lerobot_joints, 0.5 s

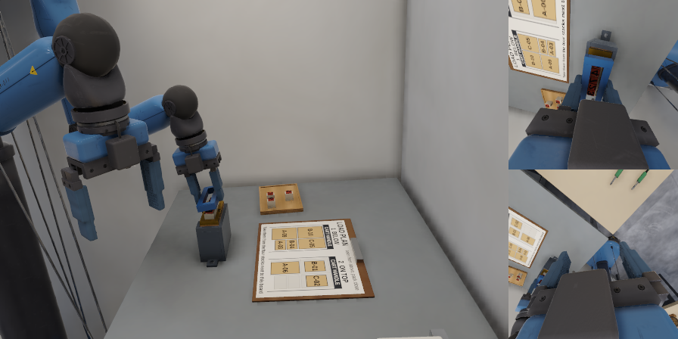R joints -21 50 62 0 -111 21, 651 1 293, 0 0 -100, 0 -100 0, 94. L joints 14 -3 114 -4 -103 -65, 425 319 135, 12 10 -99, -75 -65 -16, 41. Torso joints 817. Base. Camera 1179 -246 557, -68 64 -36, 71 70 -9
{"right_j1.pos": -20.8, "right_j2.pos": 49.9, "right_j3.pos": 61.6, "right_j4.pos": 0.0, "right_j5.pos": -111.5, "right_j6.pos": 20.9, "right_grip.pos": 100, "left_j1.pos": 14.2, "left_j2.pos": -3.0, "left_j3.pos": 114.0, "left_j4.pos": -4.0, "left_j5.pos": -102.8, "left_j6.pos": -64.5, "left_grip.pos": 44, "t1.pos": 817.0, "forward.pos": 0.0, "left.pos": 0.0, "turn_left.pos": 0.0}

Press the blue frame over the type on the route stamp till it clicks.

{"right_j1.pos": -20.9, "right_j2.pos": 49.9, "right_j3.pos": 61.6, "right_j4.pos": 0.0, "right_j5.pos": -111.5, "right_j6.pos": 20.9, "right_grip.pos": 100, "left_j1.pos": 13.7, "left_j2.pos": -3.1, "left_j3.pos": 112.5, "left_j4.pos": -4.1, "left_j5.pos": -101.3, "left_j6.pos": -63.9, "left_grip.pos": 33, "t1.pos": 817.0, "forward.pos": -0.1, "left.pos": -0.1, "turn_left.pos": 0.0}
